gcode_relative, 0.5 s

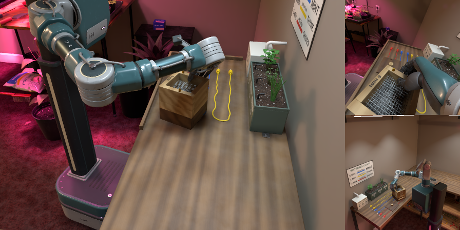R 488 1 137, -38 9 -92, -2 99 11, 14, tips 17 41 124, 21 72 128, 4 68 126, -12 74 121, -28 76 109. Base. Camera 765 -879 668, -29 74 -60, 93 37 0

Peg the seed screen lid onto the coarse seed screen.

G91 G1 X-1.6 Y1.5 Z17.5 A0.4 B-0.7 C-0.2 S45.6
M100 (thumb) -1.3 -23.1 0.9
M100 (index) -0.4 7.6 -2.5
M100 (middle) -0.1 14.4 -0.9
M100 (ring) 0.0 17.6 0.1
M100 (little) -0.2 15.9 -1.3
